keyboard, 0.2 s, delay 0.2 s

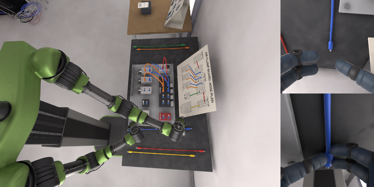R -212 1190 106, -33 94 -9, 12 -5 -99, 4, tips 0 -9 128, 12 12 130, -12 13 132. L 192 1074 111, 33 94 -8, 9 5 99, 24, tips 0 21 130, 12 -20 131, -12 -20 131. Base. Camera 2014, -11 94 33, 99 11 0

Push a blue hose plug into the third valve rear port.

R> a38 r4 q1 x4 thumb 0 -4 3 index 0 2 2 middle 0 3 2 L> a16 f29
